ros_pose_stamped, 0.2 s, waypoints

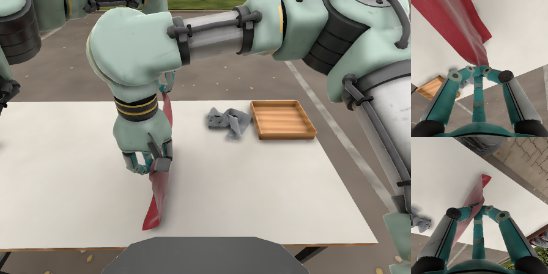R 347 116 1067, 0 8 -100, -1 100 8, 0, tips 0 -7 148, 0 8 147, -8 1 149. L 611 119 1096, 0 1 -100, -1 100 1, 0, tips 0 8 148, 4 -2 145, -5 -6 149. Base. Head 0 45. Camera 108 1 1397, 70 0 -71, 0 -100 0
right_pose: {position: {x: 0.3474, y: 0.1163, z: 1.0669}, orientation: {x: -0.007, y: 0.999, z: 0.041, w: 0.001}}
right_gripper: {position: 0.0000}
right_thumb: {thumb_x: 0.0000, thumb_y: -0.0067, thumb_z: 0.1476}
right_index: {index_x: 0.0000, index_y: 0.0077, index_z: 0.1473}
right_middle: {middle_x: -0.0084, middle_y: 0.0012, middle_z: 0.1489}
left_pose: {position: {x: 0.6109, y: 0.1194, z: 1.0964}, orientation: {x: 0.004, y: -1.000, z: -0.006, w: 0.002}}
left_gripper: {position: 0.0000}
left_thumb: {thumb_x: 0.0000, thumb_y: 0.0077, thumb_z: 0.1478}
left_index: {index_x: 0.0036, index_y: -0.0023, index_z: 0.1453}
left_middle: {middle_x: -0.0055, middle_y: -0.0060, middle_z: 0.1486}
base: {forward: 0.0000, left: 0.0000, turn_left: 0.000}
head: {pan: 0.002, tilt: 0.784}

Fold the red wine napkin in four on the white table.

right_pose: {position: {x: 0.3472, y: 0.1020, z: 1.0536}, orientation: {x: -0.007, y: 0.999, z: 0.033, w: 0.000}}
right_gripper: {position: 0.0084}
right_thumb: {thumb_x: 0.0000, thumb_y: 0.0080, thumb_z: 0.1398}
right_index: {index_x: -0.0128, index_y: -0.0076, index_z: 0.1360}
right_middle: {middle_x: 0.0120, middle_y: -0.0067, middle_z: 0.1366}
left_pose: {position: {x: 0.6113, y: 0.1048, z: 1.0836}, orientation: {x: 0.004, y: -1.000, z: 0.001, w: -0.001}}
left_gripper: {position: 0.0121}
left_thumb: {thumb_x: 0.0000, thumb_y: -0.0100, thumb_z: 0.1382}
left_index: {index_x: -0.0129, index_y: 0.0074, index_z: 0.1336}
left_middle: {middle_x: 0.0154, middle_y: 0.0081, middle_z: 0.1332}
base: {forward: 0.0000, left: -0.0001, turn_left: 0.000}
head: {pan: 0.003, tilt: 0.784}
